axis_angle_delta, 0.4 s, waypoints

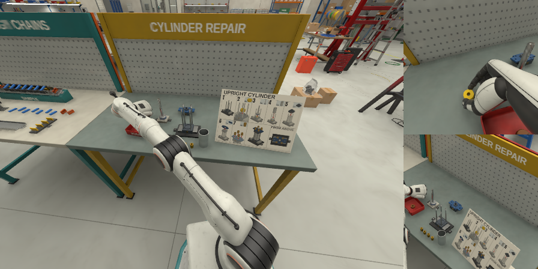R 886 458 37, 50 40 -77, 63 -78 0, 17, tips 21 38 176, 22 90 178, 9 62 94, -13 58 83, -30 58 75. Base. Camera 24 146 589, 72 -11 -69, -16 -99 0

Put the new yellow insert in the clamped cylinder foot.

position: -3.1 -4.6 7.1; rotation: 0.00 -0.01 -1.00 8.0; gripper: 0.2; thumb: 0.1 0.6 -0.1; index: 0.1 -0.6 -0.1; middle: 0.0 0.1 -0.2; ring: -0.1 0.2 -0.1; little: 0.1 0.0 0.0
base: 0.0 0.0 0.0
